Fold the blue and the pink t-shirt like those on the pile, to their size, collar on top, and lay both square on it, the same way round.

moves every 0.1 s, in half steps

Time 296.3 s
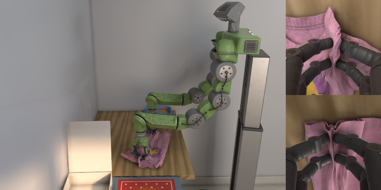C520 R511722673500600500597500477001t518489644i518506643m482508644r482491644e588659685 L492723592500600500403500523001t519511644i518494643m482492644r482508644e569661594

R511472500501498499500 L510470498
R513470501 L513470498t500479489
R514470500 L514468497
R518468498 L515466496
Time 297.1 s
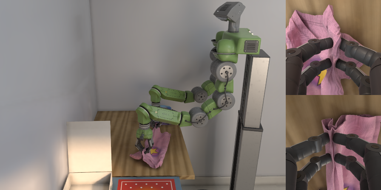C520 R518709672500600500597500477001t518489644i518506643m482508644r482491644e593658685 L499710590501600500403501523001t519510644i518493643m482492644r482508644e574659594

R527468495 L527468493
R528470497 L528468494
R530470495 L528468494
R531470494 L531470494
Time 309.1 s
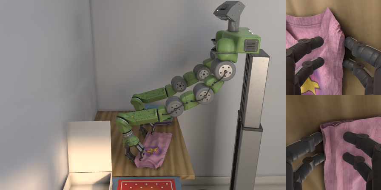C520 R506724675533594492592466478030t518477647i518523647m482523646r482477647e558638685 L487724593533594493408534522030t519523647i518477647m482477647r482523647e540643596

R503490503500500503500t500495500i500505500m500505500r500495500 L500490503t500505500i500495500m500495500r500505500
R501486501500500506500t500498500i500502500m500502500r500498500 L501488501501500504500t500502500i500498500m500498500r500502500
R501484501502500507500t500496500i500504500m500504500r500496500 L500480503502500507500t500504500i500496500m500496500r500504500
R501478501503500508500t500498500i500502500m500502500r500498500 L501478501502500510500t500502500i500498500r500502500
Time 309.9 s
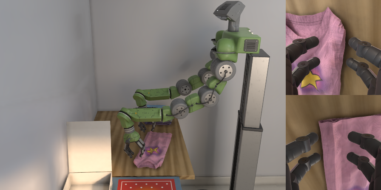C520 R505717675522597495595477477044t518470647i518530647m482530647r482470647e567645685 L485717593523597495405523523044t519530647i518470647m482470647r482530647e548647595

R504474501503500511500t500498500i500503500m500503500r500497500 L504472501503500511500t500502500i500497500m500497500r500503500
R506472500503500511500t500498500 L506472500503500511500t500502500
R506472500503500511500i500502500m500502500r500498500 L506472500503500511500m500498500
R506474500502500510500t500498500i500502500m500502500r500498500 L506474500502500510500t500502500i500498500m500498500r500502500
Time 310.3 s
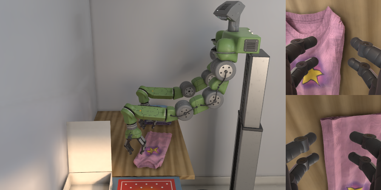C520 R505712675514599497596486477049t518467647i518532647m482532647r482468647e573648685 L486711593514599497404515523049t519533647i518468647m482468647r482532647e554649595

R504474501503500508500 L506474500502500510500
R506478500502500507500 L504476501502500507500
R504486501 L503484500501500504500
hold
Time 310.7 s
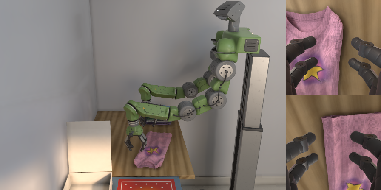C520 R506707675509600498597491477051t518466647i518534647m482534647r482466647e577649685 L486707593509600498403509523051t519534647i518466647m482466647r482534647e558649595

hold
hold
R503498500
L504498501
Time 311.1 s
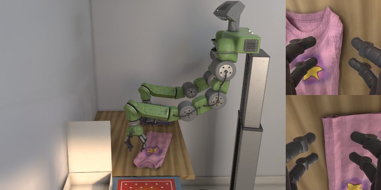C520 R505707675509600498597490477052t518466647i518534647m482534647r482466647e576649685 L486707593509600498403509523051t519534647i518466647m482466647r482534647e558650595

R503498500500496500500 L507496504500496500500
R503498500499492501500 L510494507500492503500
R504498499499490501500 L513494510500488503500
R507498498499488501500 L516492513500484503500
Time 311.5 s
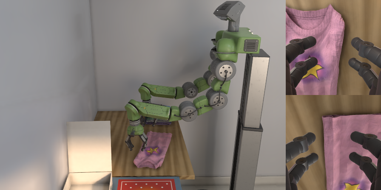C520 R505707675509600498598491481052t518466647i518534647m482534647r482466647e577649685 L487707594508600499402508518051t519534647i518466647m482466647r482534647e560650595

R507496498499486501500 L520492514500482503500
R507496498499484501500 L521490515500478503500
R507498498499480501500 L523490517501476504500
R506498497497480500500 L524490521501474504500
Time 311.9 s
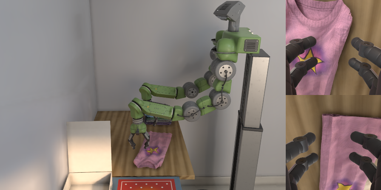C520 R506707674508600498599491493052t518466647i518534647m482534647r482466647e578649685 L491705597505600500400505503051t519534647i518466647m482466647r482534647e565651596

R507496496497478500500t500499500i500501500m500501500r500499500 L527492521501474504500t500501500i500499500m500499500r500501500
R507496496497476500500 L529492522500472506500
R508498497497474503500 L530492524500470506500
R510498496497474503500t500499500i500501500m500501500r500499500 L531492525500468506500i500499500m500499500r500501500
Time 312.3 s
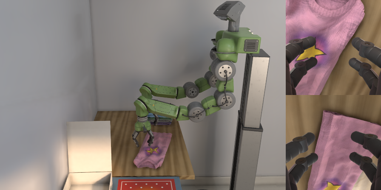C520 R507707673508600497599492510053t518466647i518534647m482534647r482466647e579649685 L496704601501600501401501483053t519535647i518466647m482466647r482534647e572652597

R510498496496474501500i500501500m500501500r500499500 L533492526501466504500t500501500i500499500m500499500r500501500
R508498494497474500500 L534494528501466504500
R507498496497472500500t500499500i500501500m500501500r500499500 L534496528500466506500t500501500i500499500m500499500r500501500
R507498496497472500500i500501500m500501500r500499500 L534498528500464506500m500499500r500501500
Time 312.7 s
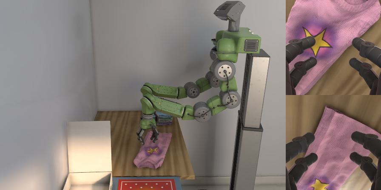C520 R509706672508600497595493529054t518465647i518535647m482535646r482465647e580649685 L503702607497600501409498459054t519535647i518465647m482465647r482535647e580653597

R510498496496472501500 L536500529501464504500
R510498496497472503500 L534500531503464503500i500499500
R508498494497470503500t500499500i500501500m500501500r500499500 L536500529504464501500
R508500494496470501500 L536502529504464501500
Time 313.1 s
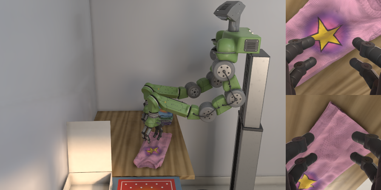C520 R510706671508600496587495549055t518464647i518535647m482536646r482465647e581649684 L510703613494600501423496437055t519536647i518464647m482465647r482536647e588653598

R507500496496472501500 L533504529504466501500t500501500m500499500r500501500
R507500496497474500500 L533506529504466501500
R508500494499474501500i500501500 L533504529504468501500
R508500494499476501500 L533506526503468500500
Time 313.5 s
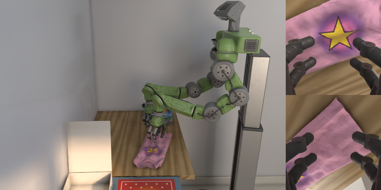C520 R511707670508600496576496565057t518464647i518536647m482536646r482464647e582648684 L516704619492600502441497420056t519536647i518464647m482464647r482536647e595653597

R508500497496476501500 L530506526503470500500
R506500497496478501500 L529506525503472500500
R506500497497480500500e503492500 L527508524501474501500i500499500e510500498
R507500496499480501500 L526508522501476501500e515508496
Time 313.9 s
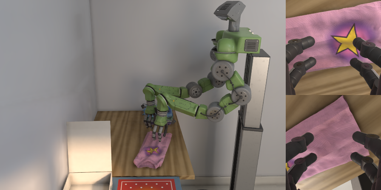C520 R512707669509600495564498577057t518464647i518536647m482536646r482464647e583648684 L522705624491600502459498409056t519536647i518464647m482464647r482536647e599652596

R506500497499482501500 L522508521504478501500e515508496
R507502498499484501500 L521506518504480501500e513504496
R506498497499486501500m500501500r500499500 L519506515501482501500e510498496
R506500497497488500500 L517506514501486501500
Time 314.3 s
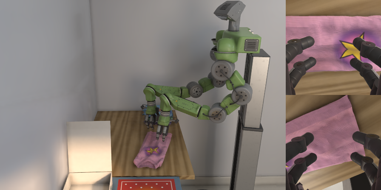C520 R513707668508600495555500584057t518464647i518536647m482536646r482464647e584648684 L526707628490599502473499404057t519536647i518464647m482464647r482536647e602653595

R504500499499492499500 L513504510503490500500
R503500500500496500500 L507500504
L503498503500498500500
hold
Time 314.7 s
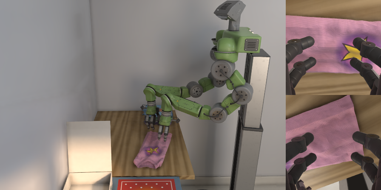C520 R513707668509600495551500586057t518464647i518536647m482537646r482463647e584648684 L527707629490599503478500403057t519536647i518464647m482464647r482536647e603653595

hold
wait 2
L501500501 B500500501
L504500504500502500500 B501500504
L504500507500504500500 B502499507
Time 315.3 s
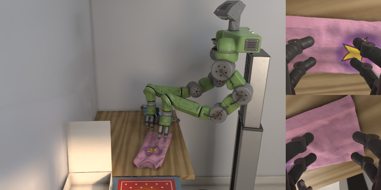C520 R513707667509600495551500586057t518464647i518536647m482537646r482463647e584648684 L527708629490599502477500403057t519536647i518464647m482464647r482536647e603653595

L504498510500504500500 B502499509
L503498514500504500500 B503498511
L506498517500506500500 B503498514
L507500518500508500500 B504498516
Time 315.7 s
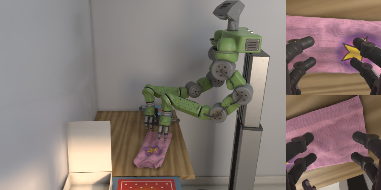C520 R511707664509600495548500588057t518464647i518536647m482537646r482463647e581648683 L527708629490599502477500403057t519536647i518464647m482464647r482536647e603653595

L509500523500508500500 B504498518
L509498523500508500500 B505498520
L507498524500508500500 B505498522
L507498527500508500500 B505498523
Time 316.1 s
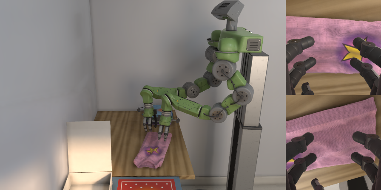C520 R508707658509600496542500591057t518464647i518536647m482537646r482463647e577648681 L527707629490599502477500403057t519536647i518464647m482464647r482536647e603653595

L509500528500508500500 B505497523
L509498528500510500500 B506497524
L510498527500510500500 B506497524
L509498528500510500500 B506498525
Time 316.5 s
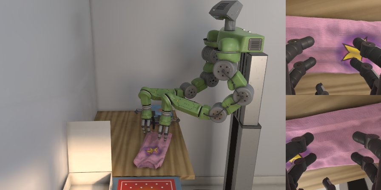C520 R505707651509600496536500593057t518464647i518536647m482537646r482463647e573648679 L527707629490599502477499403057t519536647i518464647m482464647r482536647e603653595

L509500528501510501500 B506498524
L509500525501510501500 B506498524
L510500524500508500500 B505497522
L509498525500508500500 B505497521
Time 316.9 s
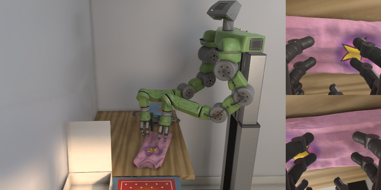C520 R502707643510600497530500596057t518464647i518536647m482537646r482463647e568648676 L527708629490599502478499403057t519536647i518464647m482464647r482536647e603653595

L507498524500508500500 B504498520
L506498523501508499500 B504498518
L507500518501506499500 B504498516
L506498514500506500500 B504498514
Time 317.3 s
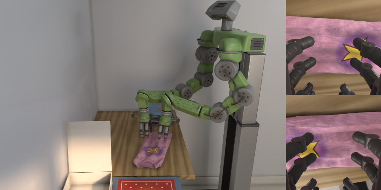C520 R501707638510600498525500597057t518464647i518536647m482537646r482463647e564648674 L527708629490599502478500403057t519536647i518464647m482464647r482536647e603653596

L504500513 B503499512
L503498511500504500500 B502499509
L504498507 B501500506
L504498504 B501500504
